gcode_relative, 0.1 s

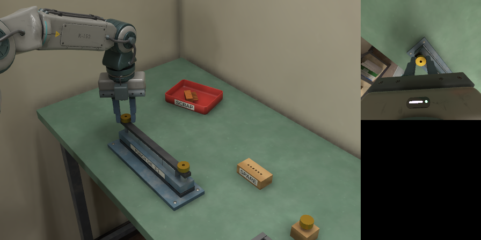R 615 138 92, -1 0 -100, 59 -81 0, 27. Camera -74 -520 730, 67 47 -57, 56 -82 -2

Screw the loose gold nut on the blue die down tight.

G91 G1 X0.0 Y-0.1 Z0.0 A0.2 B0.2 C-0.1 S21.1
